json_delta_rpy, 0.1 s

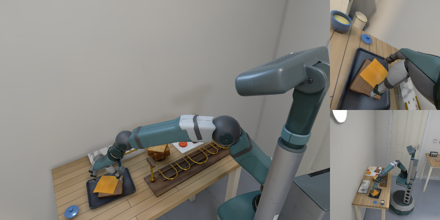R 333 621 62, 8 -3 -100, 32 95 0, 96, tips 15 -12 123, 21 101 126, 4 106 125. Camera -306 504 731, 84 -20 -50, -26 -96 -4

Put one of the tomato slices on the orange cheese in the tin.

{"arm": {"position": {"x": -0.3, "y": 0.5, "z": 7.0}}}
